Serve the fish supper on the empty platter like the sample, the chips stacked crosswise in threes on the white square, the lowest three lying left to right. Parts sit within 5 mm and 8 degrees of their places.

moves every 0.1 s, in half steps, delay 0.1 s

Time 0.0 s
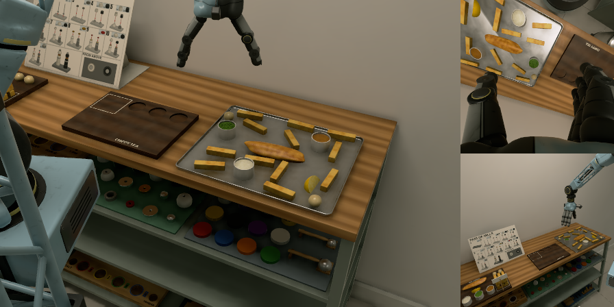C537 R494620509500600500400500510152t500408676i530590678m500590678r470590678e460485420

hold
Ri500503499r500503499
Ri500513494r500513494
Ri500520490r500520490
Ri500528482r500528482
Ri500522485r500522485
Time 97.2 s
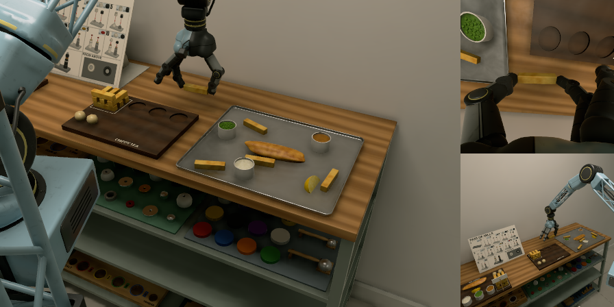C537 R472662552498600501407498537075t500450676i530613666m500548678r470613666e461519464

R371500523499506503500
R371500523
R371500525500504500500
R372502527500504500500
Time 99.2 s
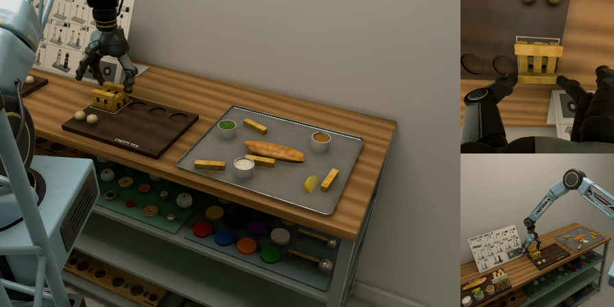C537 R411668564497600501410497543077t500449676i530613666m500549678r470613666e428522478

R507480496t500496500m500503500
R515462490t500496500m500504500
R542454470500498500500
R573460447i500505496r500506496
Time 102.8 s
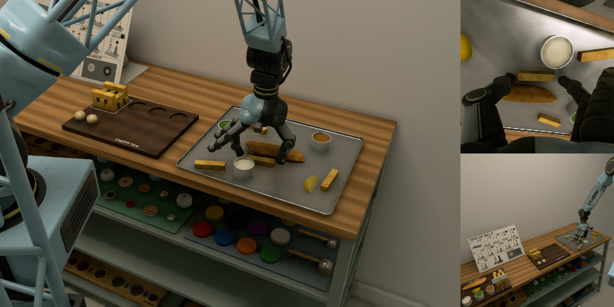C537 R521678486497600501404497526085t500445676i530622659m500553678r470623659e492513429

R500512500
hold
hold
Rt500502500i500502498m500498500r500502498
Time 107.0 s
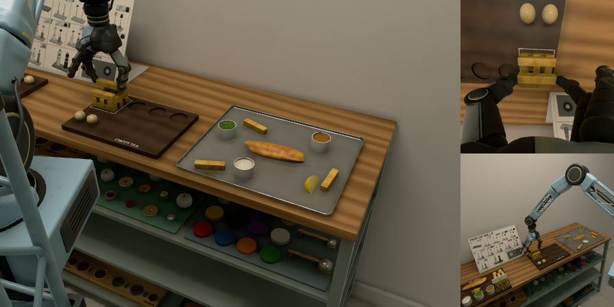C537 R408662557498600501410497543075t500449676i530614666m500547678r470613666e425515473

R500520500
R499518498
R500514500
R502510499
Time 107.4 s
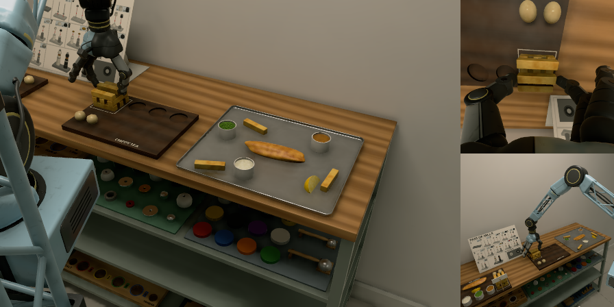C537 R408666557498600501410497543075t500449676i530614666m500547678r470613666e426517474

R502506499
hold
R500502500
hold
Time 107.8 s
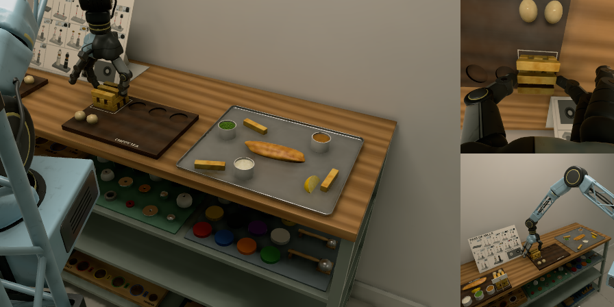C537 R408667557498600501410497543075t500449676i530614666m500547678r470613666e426518475

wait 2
R500498500t500501500m500498500
R500496500t500501500m500499500
R500498500t500499500m500501500
Rm500501500
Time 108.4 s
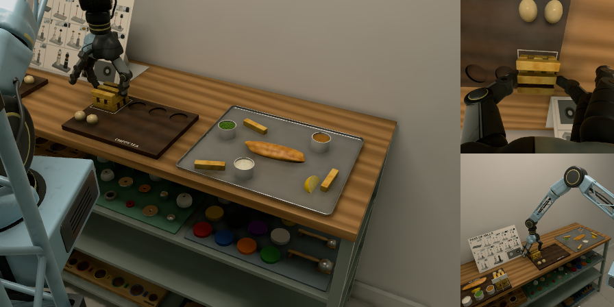C537 R408667557498600501410497543075t500449676i530614666m500547678r470613666e426518475

R500502500t500498500m500501500
R500500500t500498500m500502500
R500490500t500495500m500504500
R500480500t500496500
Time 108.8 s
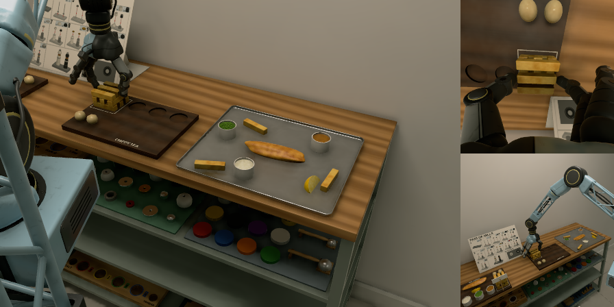C537 R408668557498600501410497543078t500448676i530614666m500549678r470613666e426518475

R500470500t500497500i500504497m500504500r500504497
R499470498t500499500i500507494m500502500r500508494
R500478500i500508493r500510493
Ri500507494r500508494
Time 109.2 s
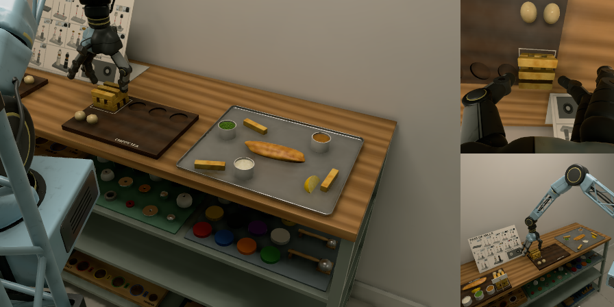C537 R408663557498600501410497543085t500444676i530617664m500553678r470616664e426516473

Ri500505496r500504496
Rr500502498
hold
R505492497500502500500t500503500m500496500
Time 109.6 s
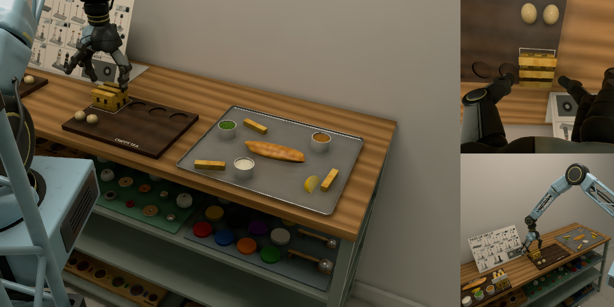C537 R408662557498600501410497543085t500444676i530624657m500553678r470623658e426515473

R514478496500504500500t500507500m500493500
R541470490500512500500t500510500m500490500
R577476478500524500500t500512500m500489500
R610486471501538502500t500512500m500488500
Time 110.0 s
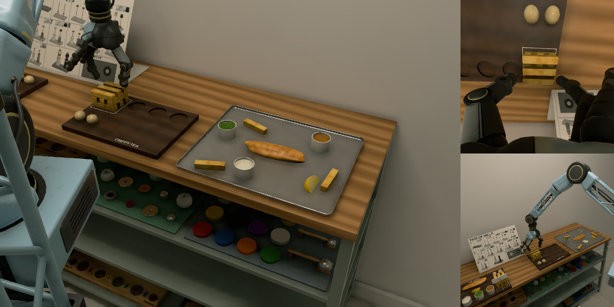C537 R411658557498600501411497546075t500449676i530624657m500547678r470624657e427513471

R626492465501550502500t500512500m500488500
R630492465500560500500t500512500m500488500
R628496466500566500500t500512500m500488500
R624498466500568500500t500512500m500488500
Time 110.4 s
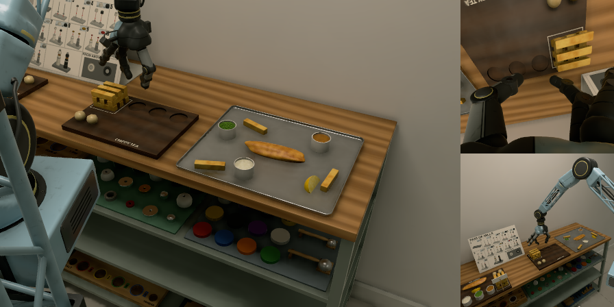C537 R435656550498600503430496572048t500462676i530624657m500534678r470624657e435508465

R624498466500568500500t500503499m500497499
R619498467500570500500t500504499i500496504m500496499r500495504
R615500467500570500500t500503500i500501500m500498500r500501500
R615502467502568499500t500501500m500500501r500501499
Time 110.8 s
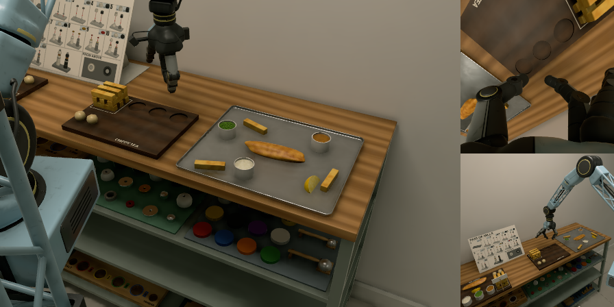C537 R459656544498600504472496596031t500471676i530624658m500525677r470624658e441506461

R618504468502568499500t500502500i500499500m500498500r500499501
R621506466502568499500i500501499m500499500r500501499
R626510465499568498500
R628514466499564498500t500502499i500502498m500497499r500498502
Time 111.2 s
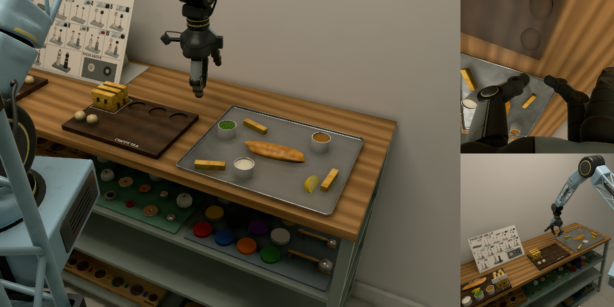C537 R483656537500600505520495598027t500473676i530621661m500523678r470623658e447507460

R627520467501560497500t500501500i500503497m500499500r500501499e535530513
R619534467502550499500m500499500e540536514
R606544471502538499500t500502500i500501499m500498500r500497502
R579554479502526499500i500499500r500494505
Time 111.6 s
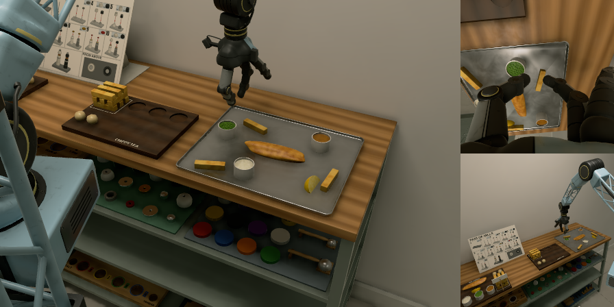C537 R508661531503600504558495581024t500474675i530621661m500522678r470623658e454512462

R544558487501514497500t500499500i500504496m500501500r500502499
R518546495t500501500i500505496
R503524498i500504497
Ri500505496
